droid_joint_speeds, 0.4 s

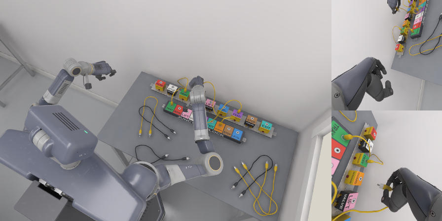R joints 38 68 -72 72 51 -46 -42, 709 -204 187, 59 -35 -72, 50 87 -1, 2, tips 18 34 106, 18 57 108, 6 45 62, -10 43 55, -22 42 50. L joints 66 61 -61 103 64 -77 -22, 524 286 228, 23 14 -96, -76 64 -9, 10, tips 17 -29 106, 17 -65 108, 6 -43 74, -10 -40 66, -21 -39 59. Torso joints 642. Base. Camera -15 -380 1236, 42 24 -87, 45 -89 -3

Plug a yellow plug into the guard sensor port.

[-0.24, -0.43, -0.01, -0.16, -1.41, 0.37, 0.66, 1.00, 0.000, 0.000, 0.000, 0.000, 0.000, 0.000, 0.000, 0.000, 0.000, 0.000, 0.000, 0.000, 0.000, 0.000, 0.000, 0.00, 0.00, 0.00, 0.00, 0.00, 0.00, 0.00, 0.89, 0.000, 0.000, 0.000, 0.000, 0.000, 0.000, 0.000, 0.000, 0.000, 0.000, 0.000, 0.000, 0.000, 0.000, 0.000, 0.001, 0.000, 0.000, 0.000]
